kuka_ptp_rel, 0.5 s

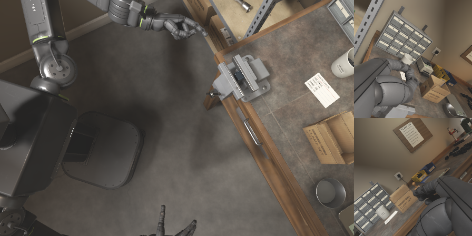R joints 21 28 -12 120 63 -42 65, 529 -80 183, 13 99 -8, 99 -12 10, 81, tips 13 -10 103, 18 89 104, 3 90 105, -11 90 102, -24 88 86. L joints 62 127 -51 138 -120 20 -39, 415 379 313, 76 -61 -23, -61 -79 9, 0, tips 28 -66 80, 24 -92 102, 4 -33 54, -8 -32 50, -19 -32 46. Torso joints 655. Camera 478 67 936, -5 17 -98, 95 30 0

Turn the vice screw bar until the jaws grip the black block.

R: PTP_REL {A1 0.03, A2 -0.03, A3 -0.03, A4 0.00, A5 -0.07, A6 -0.03, A7 0.05}
L: PTP_REL {A1 -12.62, A2 -3.47, A3 -6.87, A4 -5.71, A5 -0.54, A6 -31.09, A7 -4.04}
